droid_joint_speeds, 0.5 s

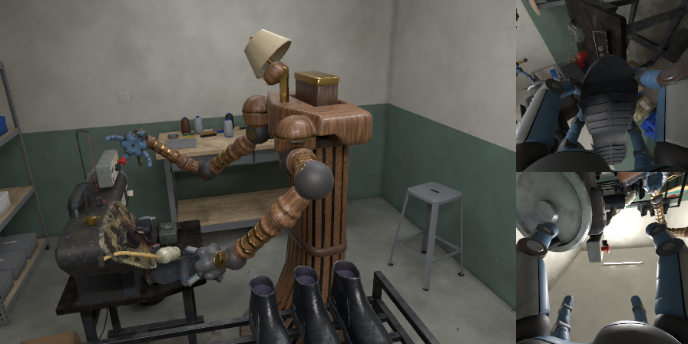R joints 54 49 -37 94 120 -83 -90, 708 -277 1266, 19 98 0, -62 12 77, 195, tips 0 -110 179, 110 0 179, 0 110 179, -110 0 179. L joints 79 106 -138 128 39 21 50, 512 263 947, 40 -78 -48, -59 18 -79, 97, tips 0 75 178, 42 -8 179, 5 -42 179, -73 5 179. Torso joints 324. Base. Camera 634 1615 1823, -26 -90 -36, -96 29 -4

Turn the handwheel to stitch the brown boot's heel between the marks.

[-0.21, 0.22, 0.08, -0.40, 0.04, -0.06, -0.31, 0.00, 0.000, 0.000, 0.000, 0.000, 0.000, 0.000, 0.000, 0.000, 0.000, 0.000, 0.000, 0.000, 0.00, 0.00, 0.00, 0.00, 0.00, 0.00, 0.00, 0.58, 0.000, 0.000, 0.000, 0.000, 0.000, 0.000, 0.000, 0.000, 0.000, 0.000, 0.000, 0.000, 0.002, 0.000, 0.000, 0.000]
